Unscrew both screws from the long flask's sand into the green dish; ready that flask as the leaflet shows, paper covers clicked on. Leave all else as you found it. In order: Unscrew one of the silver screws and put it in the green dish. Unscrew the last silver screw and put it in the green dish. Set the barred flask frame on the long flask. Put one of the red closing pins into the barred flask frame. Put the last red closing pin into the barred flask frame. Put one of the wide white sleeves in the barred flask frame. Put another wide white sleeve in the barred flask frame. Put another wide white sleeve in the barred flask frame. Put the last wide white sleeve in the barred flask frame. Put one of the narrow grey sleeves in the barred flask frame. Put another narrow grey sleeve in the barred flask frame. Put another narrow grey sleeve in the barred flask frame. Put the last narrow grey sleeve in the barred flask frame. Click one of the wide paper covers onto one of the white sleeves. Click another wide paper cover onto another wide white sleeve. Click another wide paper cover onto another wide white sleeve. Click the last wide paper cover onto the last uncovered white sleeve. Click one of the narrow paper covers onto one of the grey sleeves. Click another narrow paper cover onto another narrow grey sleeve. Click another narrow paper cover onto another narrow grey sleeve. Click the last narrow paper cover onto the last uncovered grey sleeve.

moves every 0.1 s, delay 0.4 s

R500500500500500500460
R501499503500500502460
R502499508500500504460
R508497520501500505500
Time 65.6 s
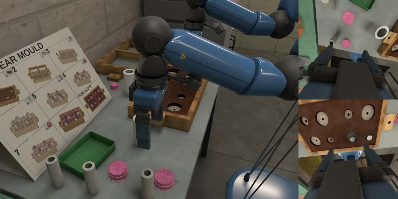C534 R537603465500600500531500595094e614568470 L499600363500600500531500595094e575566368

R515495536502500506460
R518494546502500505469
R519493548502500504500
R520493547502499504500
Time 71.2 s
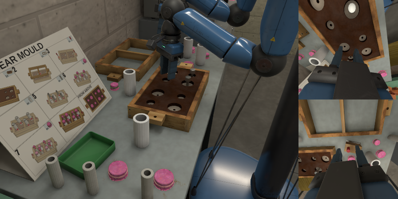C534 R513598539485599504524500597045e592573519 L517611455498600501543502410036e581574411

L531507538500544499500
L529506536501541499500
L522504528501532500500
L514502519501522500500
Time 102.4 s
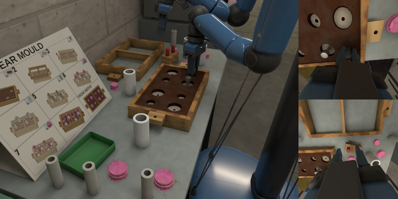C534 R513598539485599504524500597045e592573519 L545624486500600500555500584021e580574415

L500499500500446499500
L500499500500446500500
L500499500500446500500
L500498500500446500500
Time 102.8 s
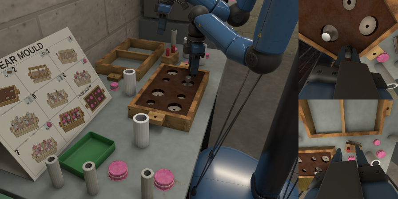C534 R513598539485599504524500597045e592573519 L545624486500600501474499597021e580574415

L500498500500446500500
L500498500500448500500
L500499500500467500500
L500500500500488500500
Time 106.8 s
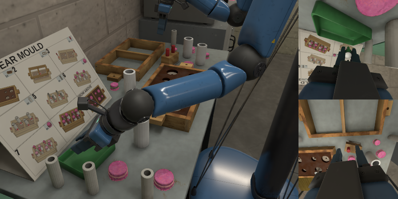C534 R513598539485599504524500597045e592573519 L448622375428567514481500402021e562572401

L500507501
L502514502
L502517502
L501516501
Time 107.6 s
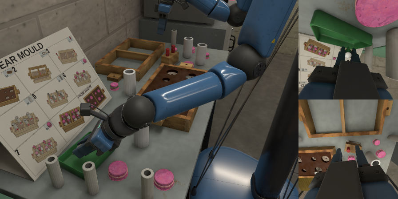C534 R513598539485599504524500597045e592573519 L449628376427567514481500402021e562572401

hold
hold
hold
hold
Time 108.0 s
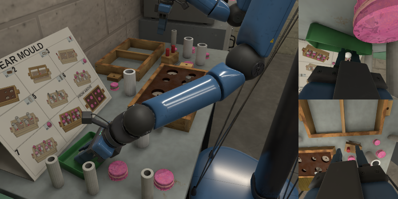C534 R513598539485599504524500597045e592573519 L449633376427567514481500402021e561572400

L499501501
hold
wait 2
L500501500500501499513
hold
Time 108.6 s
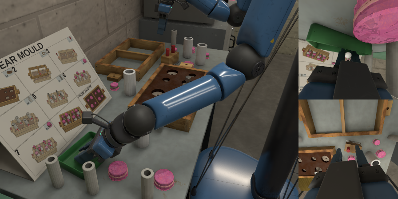C534 R513598539485599504524500597045e592573519 L449633376427566514481500402021e561572400

hold
hold
hold
hold
R496503501 L500493500
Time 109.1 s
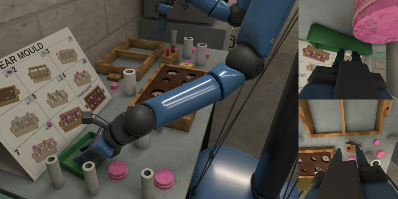C534 R513598539485599504524500597045e592573519 L449633376427567515480500402033e561571400

R488509503499501499500 L500483500
R478516505499503497500 L502477505493506501500
R467522508499504496500 L507476512481518501500
R461526509498504496500 L512480519471527501500
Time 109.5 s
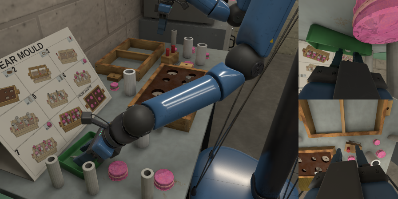C534 R513598539485599504524500597045e592573519 L449633376427567515480500402034e561571400

R459528510498504495500 L515487524467532501500
R460528510499504495500 L516492526467534500500
R461526509499504496500 L517493526468535500500
R467522508499504497500 L518495526469536501500
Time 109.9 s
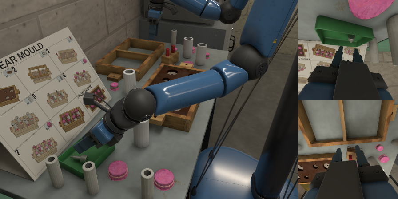C534 R501607542490600502529501596045e583571521 L451623379429569514463481409034e564572402

R475516506499503498500 L518497525469537501500
R485509504 L518497525470538500500
R494503501 L519497526471538500500
R500500500 L520497526471539500500
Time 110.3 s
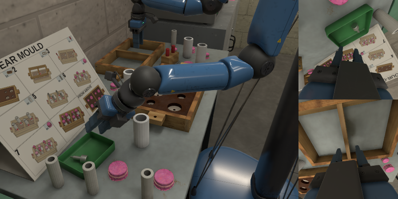C534 R484619546499600500535500594045e564562526 L459619391436576513427445460034e571574407

L520498525472539500500
L520498525474540499500
L520499525475541499500
L519499524475541499500
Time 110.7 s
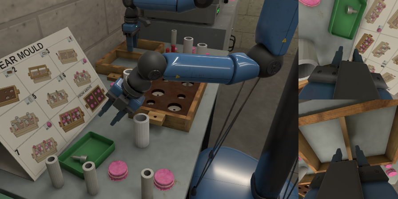C534 R478623547500600499537501593045e555556528 L467618402443581512425443533034e578574410

L520500524476541499500
R500500500 L521499524477542499500
L522499524478543498500
L522500524479543498500
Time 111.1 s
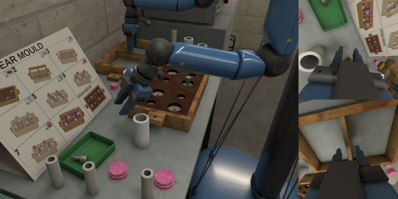C534 R478622547500600499537501593045e556556528 L476617414450586510465469588034e584574410

L521500524480544498500
L522499523481545498500
L522500523482545498500
L522500523483545497500
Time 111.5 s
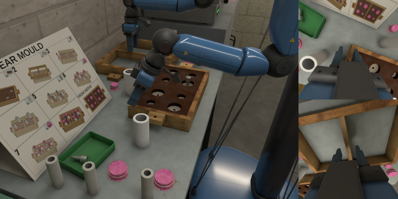C534 R478623547500600499537501593045e556556528 L486617424458591508528504596034e588574410

L523499523484545497500
L523499523485545497500
L523500522486546497500
L524500522487546497500
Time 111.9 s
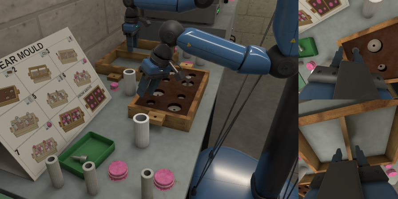C534 R478623547500600499537501593045e556556528 L495617435467594507582525552034e591574408

L524499522488546496500
L524499521489547496500
L524499521490547496500
L525500521491547496500
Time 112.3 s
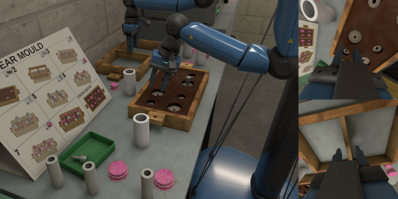C534 R478623548500600499537501593045e556556528 L506617445475597505595525480034e590574406

L525499521492548495500
L525499520494548495500
L526499520495548495500
L526500520495547495500
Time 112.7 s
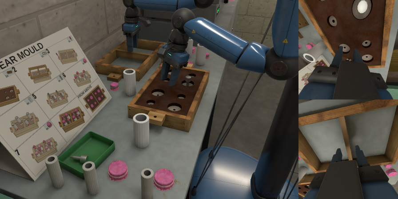C534 R478623547500600499537501593045e556556528 L517617455484599503557512419034e589574405

L525499519496546494500
L521499516498539495500
L516499512499529496500
L510500507500517497500
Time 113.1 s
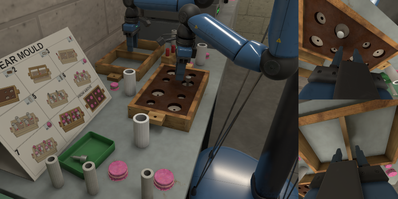C534 R478623547500600499537501593045e556556528 L528616464493600501487501401034e587574406

L504500502500507499500
hold
hold
hold
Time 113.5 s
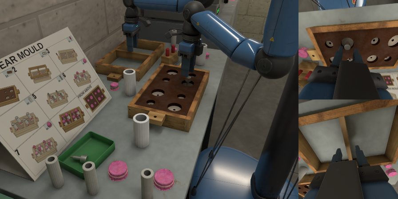C534 R478623548500600499537501593045e556556528 L537616470500600500438500421034e584574407

L500502499
L501505499
L501512499
L500518499
L500519499
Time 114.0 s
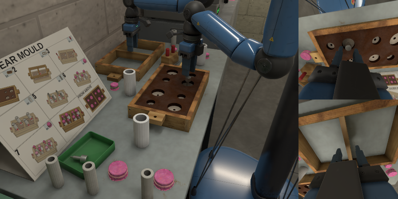C534 R478623547500600499537501593045e556556528 L537616470500600500436500423034e584574408

L501516500
L501510500
L500503500
hold
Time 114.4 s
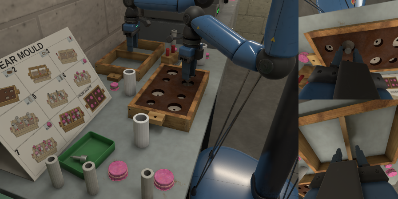C534 R478623547500600499537501593045e556556528 L537622470500600500436500423034e585574407

hold
hold
hold
L500499500
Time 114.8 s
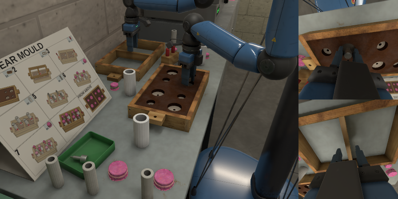C534 R478623548500600499537501593045e556556528 L537626470500600500436500423034e585574406

hold
hold
hold
L500500500500500500466
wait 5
L500499500500487500500
L500499500500465500500
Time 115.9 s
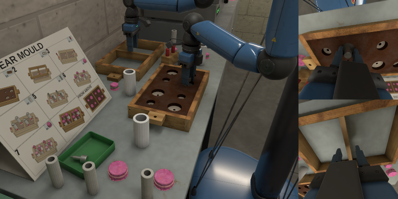C534 R478623547500600499537501593045e556556528 L537626470500600500436500423028e585574406

L500499500500451500500
L500499500500447500500
L500499500500446500500
L500499500500446500500
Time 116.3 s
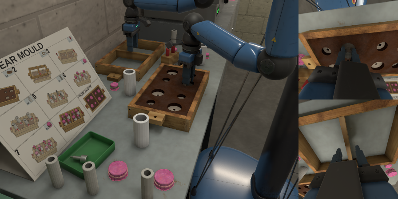C534 R478623548500600499537501593045e556556528 L537626470500600500442500418021e585574406

L500499500500446501500
L500499500500446501500
L500499500500446500500
L500499500500446501500
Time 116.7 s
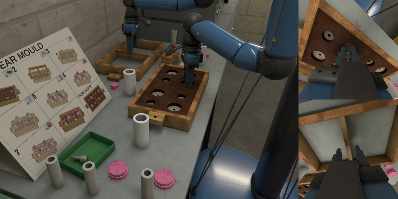C534 R478623547500600499537501593045e556556528 L537626470500600500517500402021e585574406

L500499500500446501500
L500499500500446500500
L500499500500446500500
L500499500500446501500
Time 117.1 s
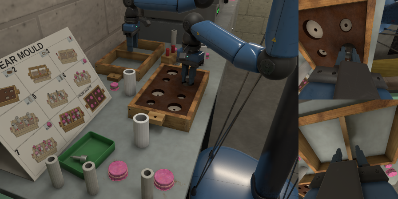C534 R478623547500600499537501593045e556556528 L537626470500600500585500447021e585574406

L500499500500446501500
L500499500500446500500
L500499500499446500500
L500499500499446500500
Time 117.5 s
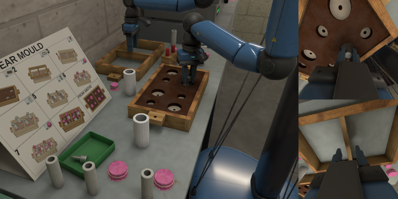C534 R478623547500600499537501593045e556556528 L538626470500600500596500527021e585574406

L500499500500446500500
L500499500499446500500
L500499500499446500500
L500498500500446500500
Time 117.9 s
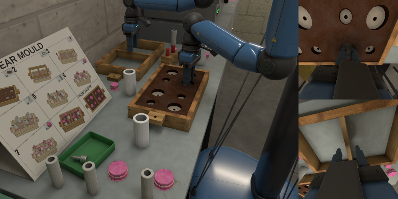C534 R478623548500600499537501593045e556556528 L538626470500600500545500589021e585574406

L500498500500446500500
L500498500500446500500
L500498500500446500500
L500498500500446500500
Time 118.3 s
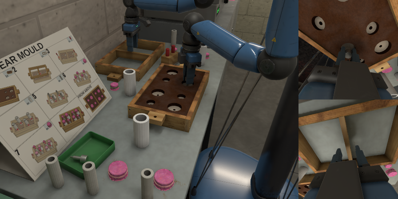C534 R478623547500600499537501593045e556556528 L538626470500600500464500593021e585574406

L500498500500446500500
L500498500500446500500
L500498500500459500500
L500498500500481500500
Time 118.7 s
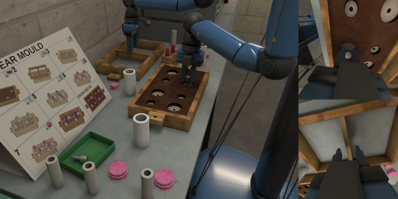C534 R478623548500600499537501593045e556556528 L538626470500600500407500536021e585574406

L500498500500495500500
hold
hold
L500498500500500500514
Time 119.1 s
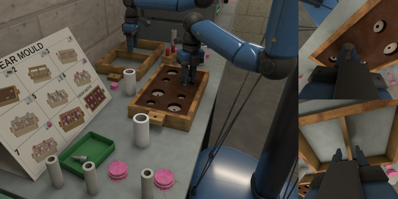C534 R478623548500600499537501593045e556556528 L537626470500600500407500463021e585574406

hold
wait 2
L501499499
hold
L500501500500513500500
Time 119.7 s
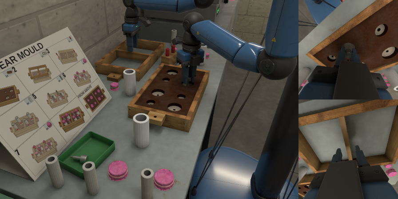C534 R478623548500600499537501593045e556556528 L537626470500600500409500459021e585574406

L500500500500535500500
L500500500500549500500
L501500499500553500500
L501500499500554500500
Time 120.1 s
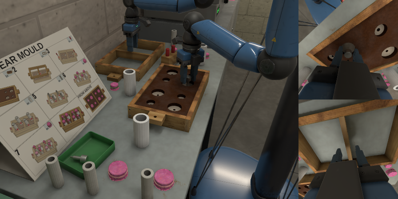C534 R478623547500600499537501593045e556556528 L538625470500600500409500459035e585574406

L500499500500554500500
L500499500500554500500
L500500500499555500500
L500500500499554500500
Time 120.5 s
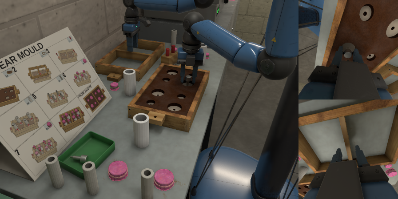C534 R478623548500600499537501593045e556556528 L537625470500600500403500523035e585574406

L500500500500554500500
L500500500500554499500
L500500500500554499500
L500499500500554500500
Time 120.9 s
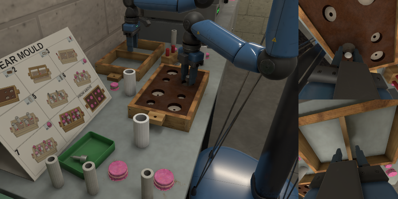C534 R478623547500600499537501593045e556556528 L538625470500600500453500588035e585574406

L500500500500554500500
L500500500500554500500
L500499500500554500500
L500499500500554500500
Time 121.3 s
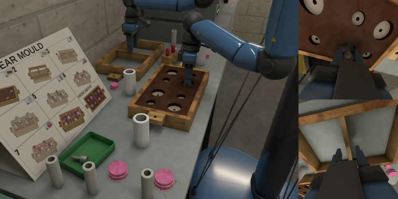C534 R478623547500600499537501593045e556556528 L537625470500600500533500594035e585574406

L500500500500554500500
L500500500500554500500
L501500500500555500500
L501500500500555500500
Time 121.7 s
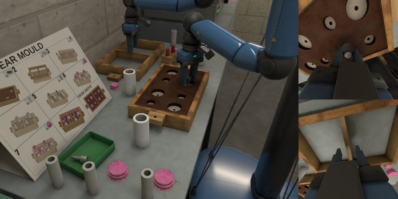C534 R478623548500600499537501593045e556556528 L537625470500600500592500539035e585574406

L500500500500554500500
L500500500500554500500
L500499500500554500500
L500499500500554500500
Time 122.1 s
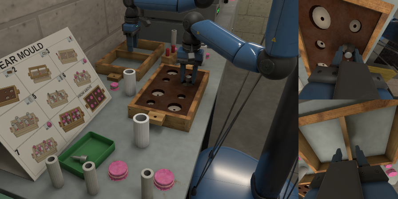C534 R478623547500600499537501593045e556556528 L537625470500600500590500457035e585574406

L500500500500554500500
L500500500500554500500
L500500500500554500500
L500500500500542500500
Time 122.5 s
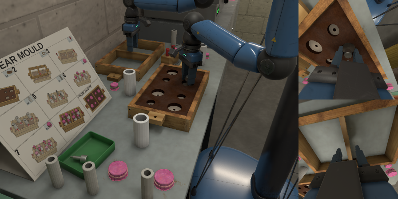C534 R478623547500600499537501593045e556556528 L537625470500600500529500404035e585574406

L501500500500519500500
hold
L500499499
L500499500500500500500
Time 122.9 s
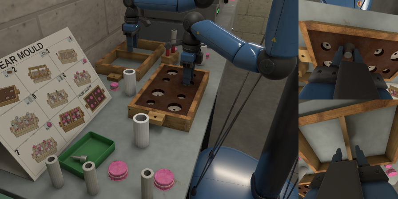C534 R478623547500600499537501593045e556556528 L537625470500600500449500414035e585574406

L500500500
hold
L500500500500500500465
hold
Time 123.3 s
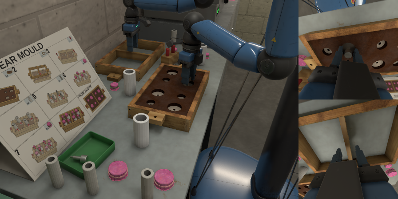C534 R478623548500600499537501593045e556556528 L537625470500600500435500424035e585574406

hold
hold
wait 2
L500499500500488500500
L500499500500465500500
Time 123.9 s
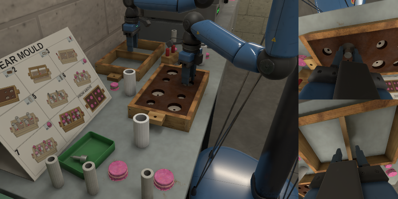C534 R478623547500600499537501593045e556556528 L537625470500600500435500424025e585574406

L500499500501450500500
L500499500500447500500
L500499500500446500500
L500499500500446501500
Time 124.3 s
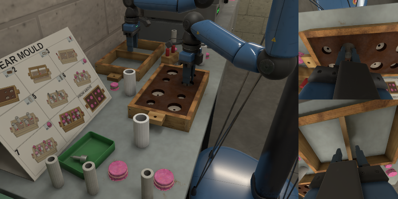C534 R478623548500600499537501593045e556556528 L537625470500600500447500415021e585574406

L500499500500446500500
L500499500500446500500
L500499500500446501500
L500499500500446501500
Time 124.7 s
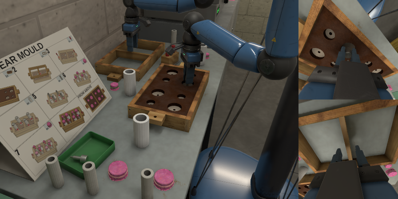C534 R478623547500600499537501593045e556556528 L537625470500600500526500404021e585574406

L500499500500446501500
L500499500500446501500
L500499500500446500500
L500499500500446500500
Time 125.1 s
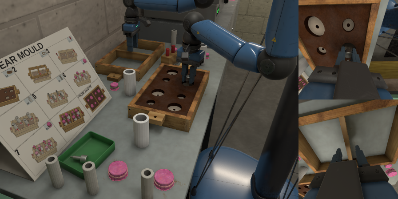C534 R478623547500600499537501593045e556556528 L537625470500600500589500454021e585574406

L500499500499446501500
L500499500499445500500
L500499500499445500500
L500499500499446500500
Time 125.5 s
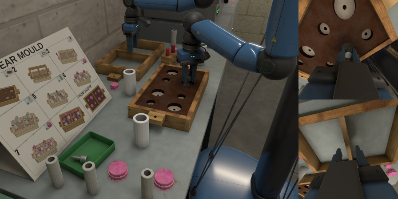C534 R478623547500600499537501593045e556556528 L538625470500600500594500535021e585574406

L500499500499446500500
L500499500499446500500
L500498500500446500500
L500498500500446500500
